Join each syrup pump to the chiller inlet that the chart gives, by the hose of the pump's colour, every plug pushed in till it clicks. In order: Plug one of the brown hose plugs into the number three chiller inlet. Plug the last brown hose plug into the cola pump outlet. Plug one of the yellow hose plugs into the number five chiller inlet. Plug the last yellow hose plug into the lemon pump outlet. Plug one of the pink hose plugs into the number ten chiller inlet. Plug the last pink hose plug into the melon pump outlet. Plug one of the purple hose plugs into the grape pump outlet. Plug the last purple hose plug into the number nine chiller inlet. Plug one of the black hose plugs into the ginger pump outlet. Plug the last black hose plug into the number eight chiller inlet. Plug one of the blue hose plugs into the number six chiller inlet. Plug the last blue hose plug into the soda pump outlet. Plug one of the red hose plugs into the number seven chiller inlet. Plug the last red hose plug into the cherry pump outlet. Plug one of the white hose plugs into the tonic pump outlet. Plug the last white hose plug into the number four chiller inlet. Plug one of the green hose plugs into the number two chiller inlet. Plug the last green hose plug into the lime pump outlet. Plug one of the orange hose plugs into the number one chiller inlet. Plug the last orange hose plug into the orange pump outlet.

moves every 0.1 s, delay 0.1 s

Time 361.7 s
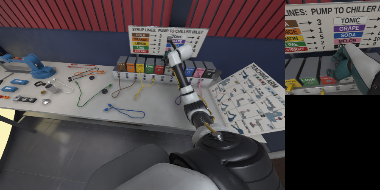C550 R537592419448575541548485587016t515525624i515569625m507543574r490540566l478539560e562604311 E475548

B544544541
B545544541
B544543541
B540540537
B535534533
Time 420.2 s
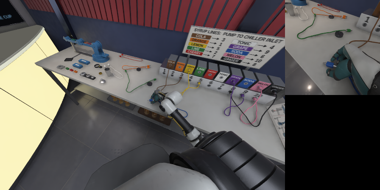C550 R517648361449586503505500600016t515525624i515569626m506543574r490540566l479540559e577624265 E475548

hold
Rt500505500i500493500
hold
Rt500505500i501492500
Rt500504500i501492500
Rt500504500i501493500
Rt500505500i501494500
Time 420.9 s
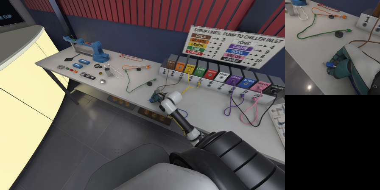C550 R517648362449586503505500600006t515531625i516559626m506543574r490540566l479540559e577624265 E475548

Rt501512496i503486494m500500499r500500499l500500499
Rt502525490i505474487m500500497r500500497l500500497
Rt503527489i505473486
Rt502519493i503482492m500500497r500500497l501501498
Rt502516495i503485494m500500497r500500497l501501498
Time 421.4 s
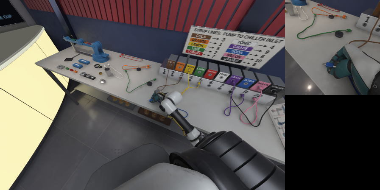C550 R517648362449586503505500600003t515532624i516556626m506544571r490540564l479540557e577624265 E475548

Rm500500497l501501498
Ri500483493m500500497r500500497l500500498
hold
R499497499m500500497r500501497l500500498
R499488499500501500500
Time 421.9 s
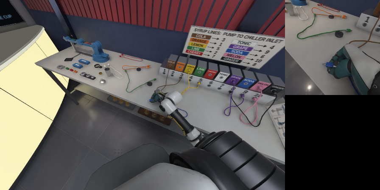C550 R517648362449586503506500600003t515532624i516556626m507544567r490540560l479541554e577624265 E475548

R500477500499504502500
R503468503496513506500t503516495i503484494m500501498r500501498l500501498
R505465506494522511500
R508465509494528513500
R511466510495530514500t503519493i503480492r499502499
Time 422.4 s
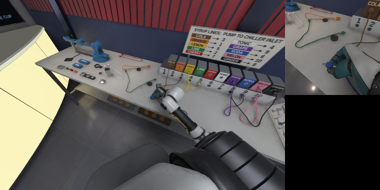C550 R518637363443582508522506597004t515532624i517557626m507545564r490541556l478542551e581621268 E475548

R514467512497530515500t504523491i504477489
R515468512498530515500t504526489i504474487
R517470512500530515500t504524490i504475488m500500499
R518471512501530515500t503519493i503481492
R521473511502529515500t503522492i504478490
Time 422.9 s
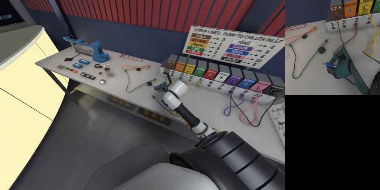C550 R526620370435567536564521574003t515533624i516556626m507545563r490543556l478542551e583618273 E475548

R524475511503529515500t504526490i505474488
R529478510504530514500t504524491i505476489
R532482508504530512500t503516495i502484494
R532486506504527510500
R527489505504523508500t503519494i504481492
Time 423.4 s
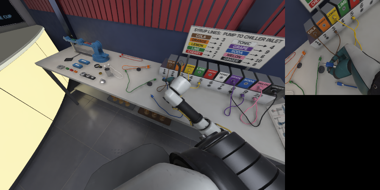C550 R540609376448549570585537536003t516532624i516556626m507545562r490543556l478542551e586614277 E475548

R516493503502515504500t503517494i504482492
R505497501i501481492
R499499500500501500500t504515495i497483492
Rt505515495i499483493
Rt505516495i502484494
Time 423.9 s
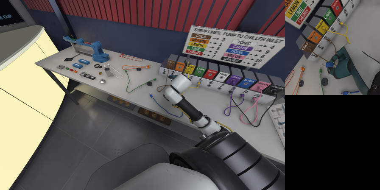C550 R549606378462543582588543518004t515532624i517556626m507545562r490543556l478542551e587613279 E475548

hold
hold
hold
B505495493
B515484478
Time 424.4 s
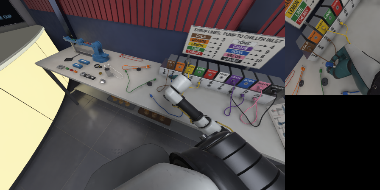C550 R549606378462543582588543519004t517532624i517557626m507545562r490543556l478542551e587613279 E475548

B525472461
B531464452
B531464452
B526470460
B515483476
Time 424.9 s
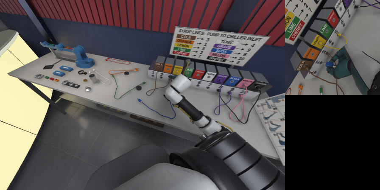C550 R549606378462544581588543519004t517532624i517557626m507545562r490543556l478542551e587612278 E475548

hold
hold
hold
Rt501516495
hold
